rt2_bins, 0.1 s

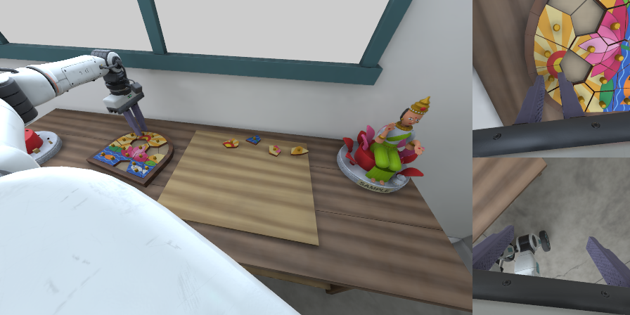R 321 -366 184, 0 0 -100, -42 -91 0, 128. L 371 694 49, 0 0 -100, -94 -33 0, 24. Base. Head 36 47. Camera 135 46 495, 55 40 -73, 58 -81 0

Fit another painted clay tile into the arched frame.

0 128 128 128 128 128 128 0 131 123 132 128 128 128 207 128 128 128 128 128
